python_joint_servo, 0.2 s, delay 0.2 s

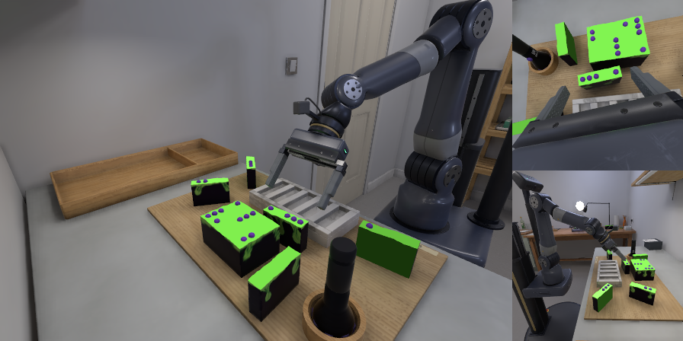R joints 23 12 96 27 35 -44, 538 -138 114, 67 0 -74, 5 -100 5, 110. Torso joints 375. Base. Camera 906 122 354, -65 -65 -40, -70 71 -2
arm.servo_j([0.398, 0.207, 1.679, 0.464, 0.611, -0.760])
arm.gripper.move(0.110)
torso.move(0.375)
base.move(0.000, 0.000, 0.000)

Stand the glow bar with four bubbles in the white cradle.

arm.servo_j([0.399, 0.230, 1.670, 0.526, 0.590, -0.762])
